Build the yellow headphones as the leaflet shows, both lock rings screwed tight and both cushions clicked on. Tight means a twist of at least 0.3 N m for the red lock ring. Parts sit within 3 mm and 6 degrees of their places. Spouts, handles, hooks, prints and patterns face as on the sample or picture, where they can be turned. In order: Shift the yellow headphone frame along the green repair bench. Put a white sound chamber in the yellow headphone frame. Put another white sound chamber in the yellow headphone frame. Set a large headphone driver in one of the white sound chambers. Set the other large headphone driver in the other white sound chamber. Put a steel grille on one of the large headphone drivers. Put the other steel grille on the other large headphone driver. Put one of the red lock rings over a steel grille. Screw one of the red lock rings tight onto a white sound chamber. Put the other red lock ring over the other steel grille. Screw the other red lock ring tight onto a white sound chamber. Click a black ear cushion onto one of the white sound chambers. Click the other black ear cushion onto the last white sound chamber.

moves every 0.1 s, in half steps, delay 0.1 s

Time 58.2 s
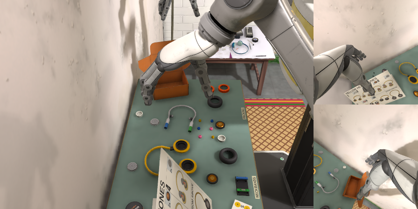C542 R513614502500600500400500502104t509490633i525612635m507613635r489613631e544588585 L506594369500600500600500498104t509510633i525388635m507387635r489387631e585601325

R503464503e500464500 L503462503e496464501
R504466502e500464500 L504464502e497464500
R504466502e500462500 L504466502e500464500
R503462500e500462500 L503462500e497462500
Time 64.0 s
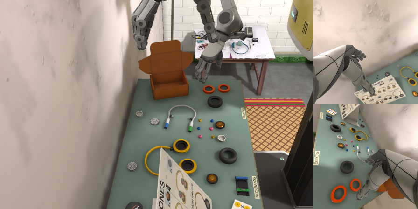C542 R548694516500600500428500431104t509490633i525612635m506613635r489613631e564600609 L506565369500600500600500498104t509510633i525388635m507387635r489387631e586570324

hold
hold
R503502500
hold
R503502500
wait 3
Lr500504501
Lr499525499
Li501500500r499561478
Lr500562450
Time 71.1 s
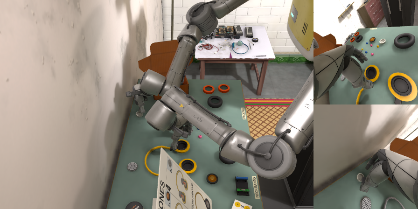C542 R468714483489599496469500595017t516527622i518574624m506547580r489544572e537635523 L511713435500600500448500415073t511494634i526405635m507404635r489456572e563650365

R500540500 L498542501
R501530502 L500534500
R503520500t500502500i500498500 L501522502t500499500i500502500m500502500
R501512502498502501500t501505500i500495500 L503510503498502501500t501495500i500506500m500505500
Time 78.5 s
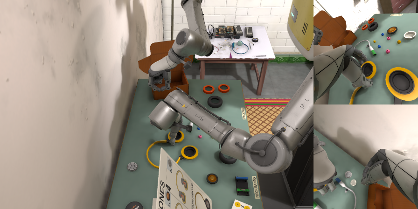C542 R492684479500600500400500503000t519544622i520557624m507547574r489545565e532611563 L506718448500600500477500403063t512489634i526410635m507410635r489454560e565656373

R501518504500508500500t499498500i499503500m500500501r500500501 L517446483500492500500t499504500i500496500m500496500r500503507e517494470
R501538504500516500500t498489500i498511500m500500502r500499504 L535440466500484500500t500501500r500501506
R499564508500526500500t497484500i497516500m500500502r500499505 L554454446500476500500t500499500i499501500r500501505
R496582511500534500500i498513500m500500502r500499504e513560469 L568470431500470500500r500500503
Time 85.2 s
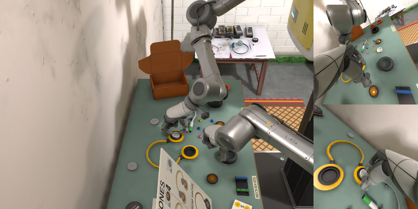C542 R506717449500600500400500504011t517532622i518569624m507548571r489546563e537635532 L540700412500600500531500405016t516472622i518426623m507453580r489457571e616648338

hold
Rt500498500i500502500
Rt500498500i500503500m500499504r500499503
R503498503t500498500m500499506r500499505
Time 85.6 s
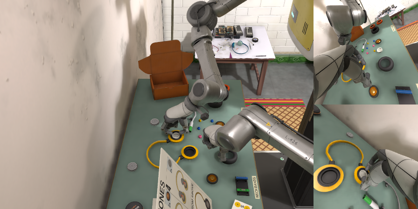C542 R506717449500600500400500505013t516530622i518571624m507548572r489545564e537636531 L540700412500600500531500405016t516472622i518426623m507453580r489457571e616648338

R503484503m500500506r500499505
R501466504m500500504r500499504
R502446519m500500503r500499503e481468524
R505432535m500500502e477458542
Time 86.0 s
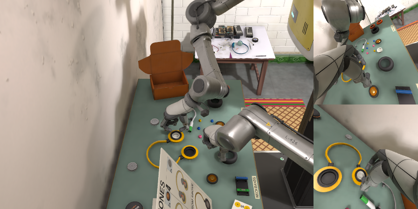C542 R506710451500600499400500505015t516529622i518572624m507547579r489544570e535632535 L540700412500600500531500405016t516472622i518426623m507453580r489457571e616648338

R503426552e480454558
R507430562500498500500m500500501r500500501e485454567
R504438559i499500500e488456561
R501452548502498499500
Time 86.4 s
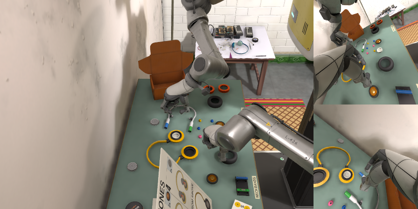C542 R507695462499600499400499504015t516529622i518573624m507547580r489543571e532623548 L540700412500600500531500405016t516472622i518426623m507453580r489457571e616648338

R498466533502498499500
R498476520
hold
R501498504
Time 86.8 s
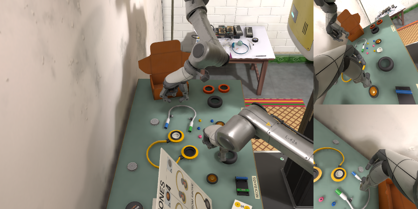C542 R506689467500600500400500503015t516529622i518573624m507547580r489543571e532619553 L540700412500600500531500405016t516472622i518426623m507453580r489457571e616648338

hold
hold
L507506518500510500500
L514510535500522500500
L520514559500536500500e457518520
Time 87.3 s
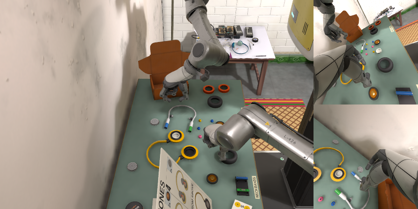C542 R506689467500600500400500503015t516529622i518573624m507547580r489543571e532619553 L541701416500600500524500403016t516472622i518426623m507453580r489457571e614649339

L525518578500548500500
L527520589500554500500
L528522591499556498500
L526520579499548498500
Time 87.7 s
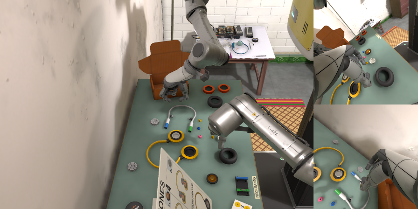C542 R506689467500600500400500503015t516529622i518573624m507547580r489543571e532619553 L546706433500600500486500401016t516472622i518426623m507453580r489457572e599654347

L522518565500540500500
L516518544500528500500
L510516525500516500500
L506510511
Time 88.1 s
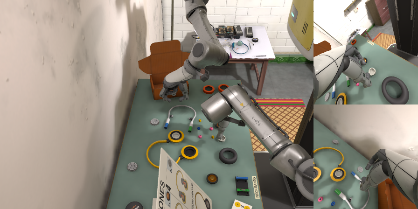C542 R506689467500600500400500503015t516529622i518573624m507547580r489543571e532619553 L550709443500600499464499407016t516472622i518426623m507453580r489457572e591657353

hold
hold
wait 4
L500514500
L500528500503500500500e509512508
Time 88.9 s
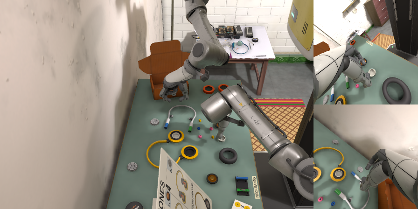C542 R506689467500600500400500503015t516529622i518573624m507547580r489543571e532619553 L550710444500600499464499407016t516472622i518426623m507453580r489457572e591658354

L501538502
L501540502
L501532502
L503522500498502501500t500498500i500501500
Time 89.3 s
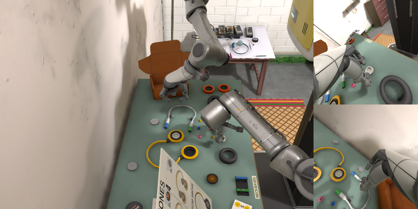C542 R506689467500600500400500503015t516529622i518573624m507547580r489543571e532619553 L550718444500600501464501407016t516472622i518426623m507453580r489457572e593660356

L503512500498504501500t501495500i500504500
L501504502500506500500
Lt501495500i501505500
Lt500499500i500501500
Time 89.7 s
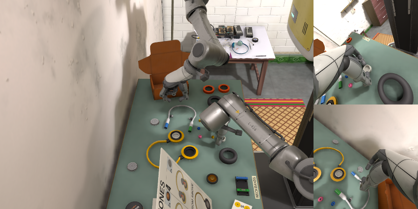C542 R506689467500600500400500503015t516529622i518573624m507547580r489543571e532619553 L550720444500600500461500408011t517468622i518429624m507453580r489457572e592660356

Lt500496499i500504499m500500499r500500498
Li500504498m500500497r500500497
Lt500495499i501506498m500500496r500500497
Lr500500497
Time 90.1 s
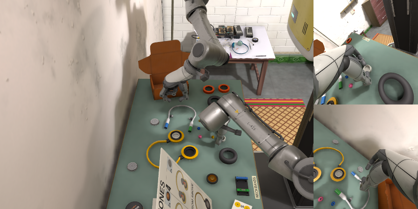C542 R506689467500600500400500503015t516529622i518573624m507547580r489543571e532619553 L550719444500600500461500408010t517468622i518430623m507453578r489457569e592660356

L503494500m500500497r500499497
L502486499
L500470500t501493498m500499498r500499498
L493458498t501493498i501506498m500499497r500499497
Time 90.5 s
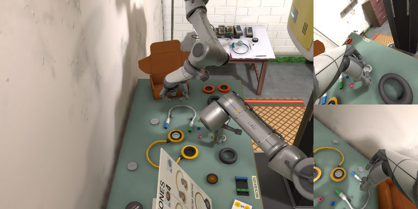C542 R506689467500600500400500503015t516529622i518573624m507547580r489543571e532619553 L550717443500600500461500408010t517468623i518430623m507453574r489456566e591659355

L468454490500504500500t500495499i500504499
L441460479500508500500
L419474471500510500500
L412492466499510498500e439474511
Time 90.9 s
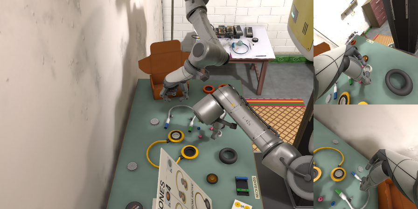C542 R506689467500600500400500503015t516529622i518573624m507547580r489543571e532619553 L541708440500600500457500410010t517467623i518430624m507452572r489455563e581653354

L410500465500510500500t500495498i501505498
L415502469500510500500t500494498i501506498m500500499
L426506473500510500500t500493498i501507497m500500498r500499499
L441510479498508501500t500493498i501508497m500499497r500499498
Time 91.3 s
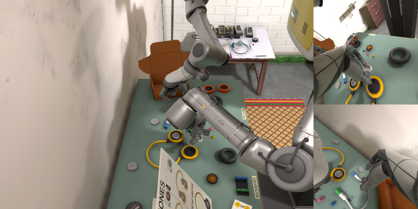C542 R506689467500600500400500503015t516529622i518573624m507547580r489543571e532619553 L521707433501600501451501413010t517467622i518430624m507452571r489455563e569649358

L465516485t501492497i502509496r500499498
L485518494t500494498i501506498
L496512498t500495498i501505498
Lm500501501r500501501
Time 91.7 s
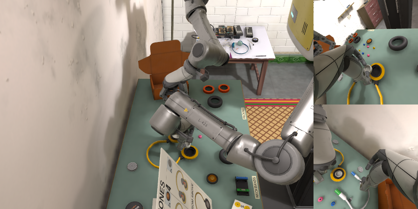C542 R506689467500600500400500503015t516529622i518573624m507547580r489543571e532619553 L514711430500600500448500414011t517467622i518430624m507451568r489453561e566648360

L501500502t500496499m500501502
Lt500496499r500501502
Lt500496499
hold
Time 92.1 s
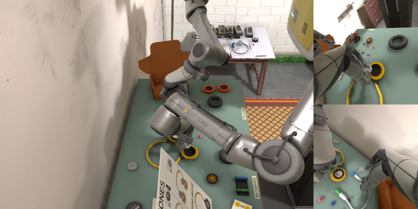C542 R506689467500600500400500503015t516529622i518573624m507547580r489543571e532619553 L514711430500600500448500414010t517468622i518430624m507452570r489455563e566648360

hold
R520508499t500497500i500503500 L512506493
R540516498t499493500i499507500 L520512484
R566528495t499491500i499509500e510528490 L519518485
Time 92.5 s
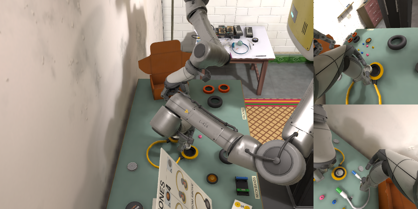C542 R510691467500600500400500503019t516526622i517576624m507547580r489543571e533621553 L516712429500600500448500414010t517468622i518430624m507452570r489455563e568648358

R585536493t499493500e513538484 L512524490500502500500
R597542493e519550479 L507524496
R602544492500498500500e524556475 L503520500t500497499i500503499m500500501
R603544490e527556473 L501512502500502500500t500499500i500501500
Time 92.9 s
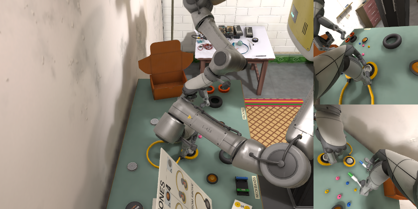C542 R530699464500600499400500503029t515519622i516582624m507547580r489543571e537632549 L517716427500600500448500415010t517468622i518430624m507452570r489455563e570650359

R599544491e531558472 L501504502500504500500t500501500i500499500m500500499
R586542491e530552473 Lm500500499
R570538494e528542477 L501502502500502500500t500502500i500498500m500501500
R546532496 Lt500504500i500497500m500501505r500501504
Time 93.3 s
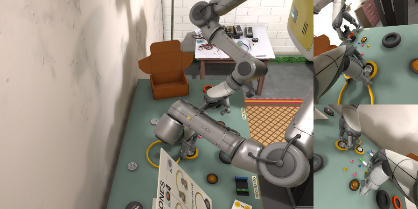C542 R548708462500600499400500502029t514519622i516582624m507547580r489543571e543643543 L517717427500600500446500416012t517469623i518429624m507452570r489455563e569650359

R526524500 L501498502t500502500i500499500m500500507r500501506
R511516501 L501482502t499504500i499497500m500500507r500501506
L508464501500498500500t499506500i499494500m500500505r500501504
L536456499500490500500t499509500i499491500
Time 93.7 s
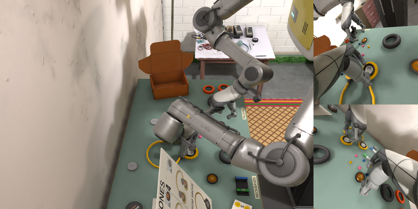C542 R551711462500600500400500502029t514519622i516582624m507547580r489543571e545646542 L518713427500600500446500416018t516473623i517425624m507453579r489456570e569648358

L567460494500478500500t499508500
L580478471500464500500r500500501
L575496444500450500500
L549504418500442500500m500500501
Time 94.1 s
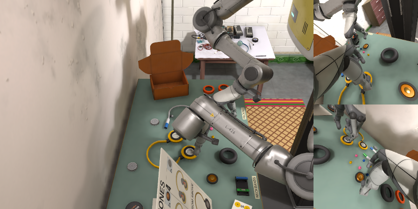C542 R551711462500600500400500502029t514519622i516582624m507547580r489543571e545645542 L532707421500600500469500405029t514481622i517418624m507453580r489457571e587646344

L524506403502442499500
L509510407502448499500e588478459
L505512424500458500500e569486474
L503514451498472501500
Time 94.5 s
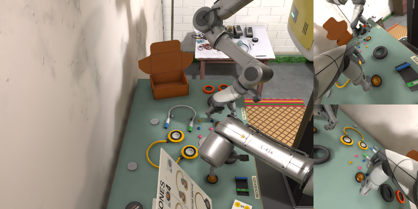C542 R551711462500600500400500502029t514519622i516582624m507547580r489543571e545646542 L535709402500600501507501400029t514481622i517418624m507453580r489457571e607642334

L503516472498484501500
L503512487
hold
hold
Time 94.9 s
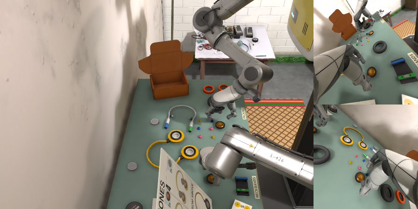C542 R551711462500600500400500502029t514519622i516582624m507547580r489543571e545646542 L535711398500600500514500401029t514481622i517418624m507453580r489457571e610641334

hold
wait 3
R504514502
R504530502
R504538502e507508496
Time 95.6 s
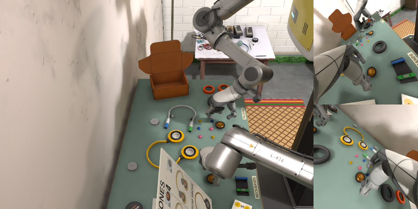C542 R551714462500600500400500502029t514519622i516582624m507547580r489543571e546647542 L535711398500600500514500401029t514481622i517418624m507453580r489457571e610641334

R501540502500500500500e506506495
R501534502
R501522502t500502500i500499500
R501510502500502500500t501506500i501496500
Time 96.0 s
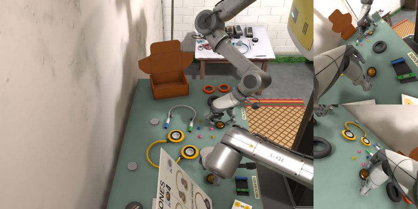C542 R551720462500600500400500503029t514519622i516582624m507547580r489543571e547649541 L535711398500600500514500401029t514481622i517418624m507453580r489457571e610641334

R503504500500506500500t501505500
Rt501504500i501495500
Rt500504500i500495500
Rt500499500i500499500
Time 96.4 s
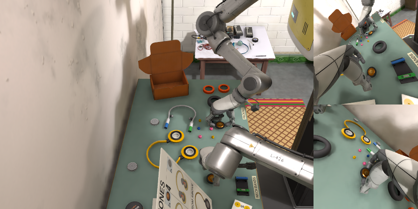C542 R551721462500600500400500505022t515524622i517577624m507547580r489543571e548650541 L535711398500600500514500401029t514481622i517418624m507453580r489457571e610641334

Rt500503499i500497498m500500499r500500499
Rt500507498i501493497m500500496r500500497
R503500503t500509498i501492497
R503492503t500508498m500500497r500500497
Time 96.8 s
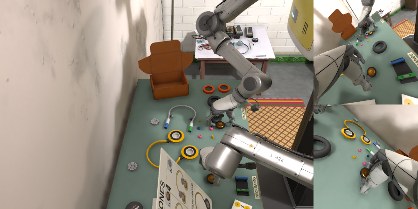C542 R551721462500600500400500505021t515525622i517576623m507547578r489544569e548650541 L535711398500600500514500401029t514481622i517418624m507453580r489457571e610641334

R500482503t500509498i501491498m500500497r500500497
R494464499t500509498m500500497r500500497e486482501
R485450497t500509498m500500497r500501497e477472501
R452452492t500509499m500500497r500501497e468462503
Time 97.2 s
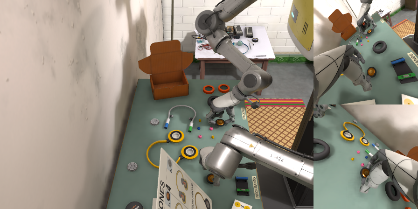C542 R551715462500600500400500505020t516525622i517576623m507547574r489544566e546646541 L535711398500600500514500401029t514481622i517418624m507453580r489457571e610641334

R420462485500498500500t500509499m500500497r500501497e464454504
R400478481t500509499m500500497r500501497e466452502
R394492481t500509498m500501497e472456497
R394500481498498501500t500509498r500501498e476462493
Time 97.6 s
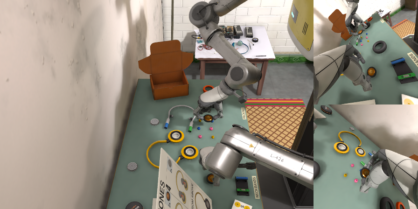C542 R532708458500600500400500504020t515525622i517576623m507547570r489545562e539637541 L535711398500600500514500401029t514481622i517418624m507453580r489457571e610641334

R395502482t500509498m500501498r500501499e478466489
R408506485t500509498e484476487
R426510488498498501500t500509498e491488486
R452518492t500509498e497496490
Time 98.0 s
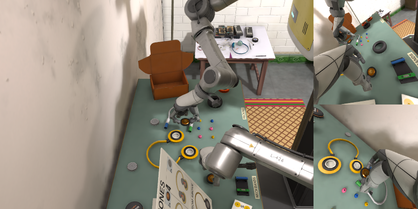C542 R511709455501600500400501503021t516525622i517576623m507548567r489546560e535631539 L535711398500600500514500401029t514481622i517418624m507453580r489457571e610641334

R475520497t500509498
R490514500t500509498
Rt500509498
Rt500509498
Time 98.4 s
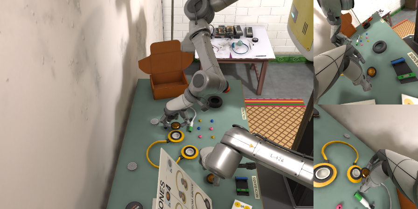C542 R506712454500600500400500502021t516525622i517576623m507548567r489546560e535632537 L535711398500600500514500401029t514481622i517418624m507453580r489457571e610641334

Rt500509498
Rt500509498
Rt500509498
Rt500509498
Rt500509498
Rt500509498
Rt500509498
R503502500t500509498 L501502502
R502504490t500509498 L501514502
R504506479t500509498 L500528503500498500500
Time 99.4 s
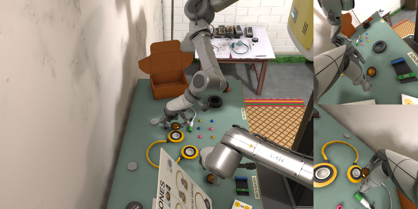C542 R506712452500600500400500502021t516525622i517576623m507548567r489546560e535632537 L535713398500600500514500401029t514481622i517418624m507453580r489457571e610642334

R503514475t500509498 L500536503
R502520477t500509498 L501538502
R503520487t499509498 L501532502
R503518497t500506499i501494499 L503522503t500499500i500501500
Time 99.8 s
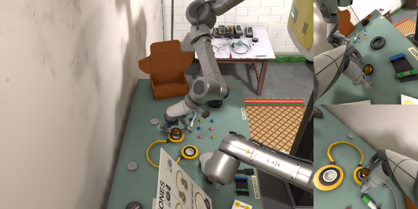C542 R506716448500600500400500502021t516525622i517576623m507548567r489546560e537635531 L535720398500600500515500401029t514481622i517418624m507453580r489457571e610645337

R503510503500504500500t500502500i500498500 L503510503500504500500t501495500i500504500
R501504502500506500500t500499500i500500499 L501502502500506500500
Ri500500499 Li501505500
Rt500499500i500501500 Li501505500
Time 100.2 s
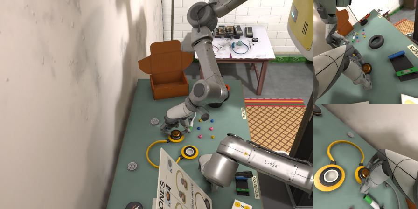C542 R506717448500600500400500505023t515523622i517577623m507548567r489546560e538636531 L535721398500600500512500401023t515477622i517422624m507453580r489457571e609646337

Rt500499500i500501500 Lt501496500i501506500
Rt500497500i500503500 Lt500498499i500502499m500500499
Rt499496500i499504500 Lt500494499i500504498m500500497r500500498
R501496502m500499503r500499503 Lt501491498i501508497m500500496r500500497
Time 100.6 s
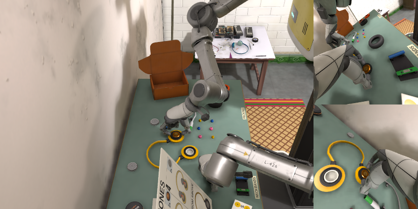C542 R506717448500600500400500505027t515521622i517581623m507548567r489546560e538636531 L535721398500600500512500401022t515476622i517424624m507453579r489457571e609646337

R503480503m500498507r500499506e490484503 L501494502t500491498i501508497r500500497
R498464507500496500500t500503500i500498500m500499512r500498510e483472511 L503484503t501490498i502510497m500500497r500500497
R474460529500482500500t500502500i500499500r500498508e476456543 L503470503t501491498m500500497r500500497
R451466553500464500500t500504499i500496499m500501504r500499503e471440572 L498460507500498500500t500491498m500500497r500500497
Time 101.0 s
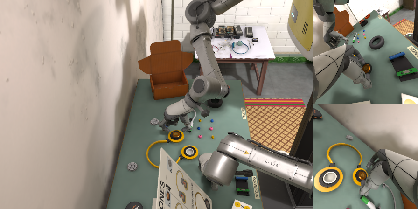C542 R502710452500600500400500496026t515521622i517581623m507547579r489543571e535631535 L535716398500600500513500401020t515475622i518425623m507453574r489457566e610644336

R434480574500452500500t500501500i500499500m500500502r500500501e477436591 L483454524500492500500t501491498m500500497r500499497
R428494580500448500500m500500501e487440591 L466452544500484500500
R435504572499452498500t500503500i500496500m500500499r500500499e494452575 L451468561500476500500t501491498m500500497r500499497
R447512559499460498500t500501500i500499500m499500500r500500501e499468552 L443488570500472500500
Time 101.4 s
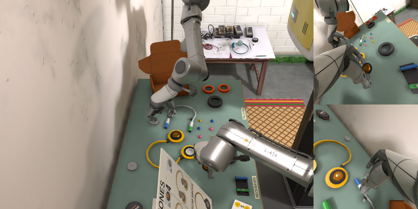C542 R490708466500600501407500464024t515523622i517578623m507547580r489544571e531619552 L528708406500600500524500403020t515475622i518425623m507453571r489455563e605646338

R465518539498474501500t500502500i500498500m499500500e503490529 L443500573500472500500t501491498m500499497r500499497
R484522521498486501500t500499500i500501500m500500501r500500501e505502512 L443502570498472501500
R496516508t500499500 L453508559498476501500
Rt500499500 L462512549500480503500
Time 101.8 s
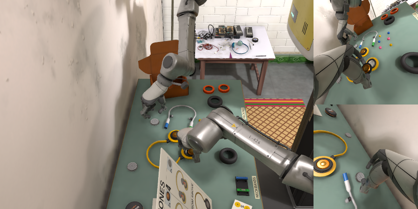C542 R485712471500600500412500452023t515523622i517578623m507547580r489544571e532618556 L516708420501600500542499409021t515475622i518425623m507452569r489454560e597657350

L478518531500488503500
L490520516501494502500
hold
hold
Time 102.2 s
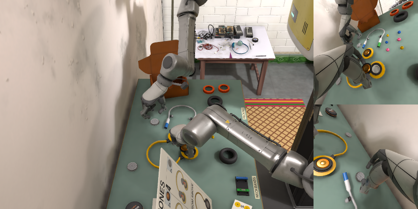C542 R485712471500600500412500452023t515523622i517578623m507547580r489544571e532618556 L512712425501600501548500412021t515475622i518425623m507452568r489454560e596660355

L501502502498500501500
L501502502
hold
hold
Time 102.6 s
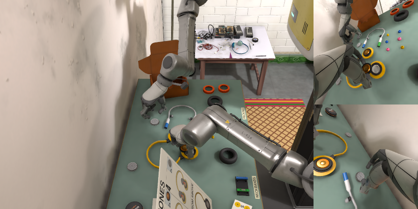C542 R485712471500600500412500452023t515523622i517578623m507547580r489544571e532618556 L512712425500600500548500412021t515475622i518425623m507452568r489454560e596661355

hold
R501514502 L512502505
R500528503 L522506511
R501538502 L526516513
R501540502 L522522511
